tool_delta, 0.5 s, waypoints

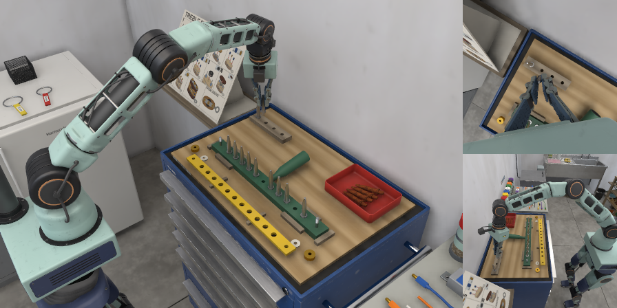R 57 772 1228, 5 96 26, 99 0 -17, 11. Base. Camera 905, -4 63 78, 100 6 0

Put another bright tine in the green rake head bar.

R326547443508499471489 B500500500
